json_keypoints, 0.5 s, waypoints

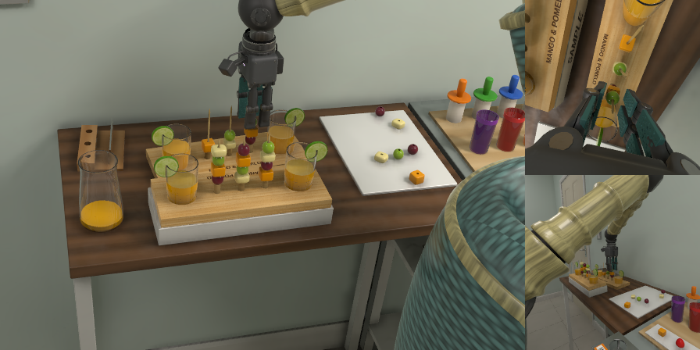R 756 -70 111, 0 0 -100, 96 -29 0, 32. Base. Camera -300 770 955, 62 -51 -59, -60 -80 7
{"arm": {"points": [755.8, -69.7, 231.4, 730.9, -62.2, 111.5, 780.4, -77.0, 111.4]}, "base": [0.0, 0.0, 0.000]}

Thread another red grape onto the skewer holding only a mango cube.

{"arm": {"points": [733.8, -135.5, 262.2, 708.9, -127.9, 142.3, 758.3, -142.7, 142.2]}, "base": [-0.1, 0.0, 0.000]}
